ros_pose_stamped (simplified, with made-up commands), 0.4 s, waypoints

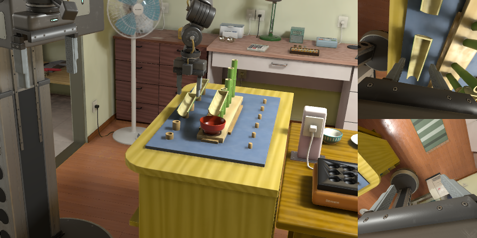R 454 -358 367, 0 0 -100, 0 -100 0, 110. L 321 407 94, -1 0 -100, 96 28 -1, 59. Base. Camera 1111 -947 629, -48 79 -38, 85 53 3
right_pose: {position: {x: 0.4537, y: -0.3579, z: 0.3672}, orientation: {x: -1.000, y: 0.000, z: 0.000, w: 0.000}}
right_gripper: {position: 0.1100}
left_pose: {position: {x: 0.3209, y: 0.4066, z: 0.0944}, orientation: {x: -0.601, y: -0.799, z: 0.001, w: 0.003}}
left_gripper: {position: 0.0589}
base: {forward: 0.0000, left: 0.0000, turn_left: 0.000}

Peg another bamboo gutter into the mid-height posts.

right_pose: {position: {x: 0.4535, y: -0.3575, z: 0.3673}, orientation: {x: -1.000, y: 0.000, z: 0.000, w: 0.000}}
left_pose: {position: {x: 0.3215, y: 0.4058, z: 0.0553}, orientation: {x: -0.598, y: -0.801, z: -0.003, w: 0.001}}
base: {forward: -0.0001, left: 0.0000, turn_left: 0.000}
